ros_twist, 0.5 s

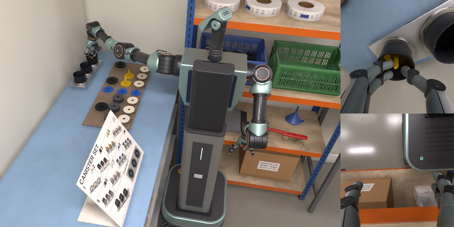R 149 -260 527, 0 0 -100, 0 100 0, 126, tips 0 -75 146, 12 74 147, -12 74 147. L 463 820 934, 16 24 -96, -85 53 0, 14, tips 0 16 146, 12 -15 147, -12 -15 147. Base. Camera -1305 20 2070, 75 10 -66, 17 -99 3

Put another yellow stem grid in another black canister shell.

right_twist: {linear: {x: 0.000, y: 0.000, z: 0.000}, angular: {x: 0.00, y: 0.00, z: 0.00}}
right_gripper: {position: 0.126}
right_thumb: {thumb_x: 0.000, thumb_y: 0.000, thumb_z: 0.000}
right_index: {index_x: 0.000, index_y: 0.000, index_z: 0.000}
right_middle: {middle_x: 0.000, middle_y: 0.000, middle_z: 0.000}
left_twist: {linear: {x: 0.018, y: -0.110, z: 0.051}, angular: {x: -0.02, y: 0.01, z: 0.47}}
left_gripper: {position: 0.022}
left_thumb: {thumb_x: 0.000, thumb_y: 0.004, thumb_z: -0.001}
left_index: {index_x: 0.000, index_y: -0.002, index_z: 0.000}
left_middle: {middle_x: 0.000, middle_y: -0.004, middle_z: -0.001}
cmd_vel: {linear: {x: 0.000, y: 0.000}, angular: {z: 0.000}}
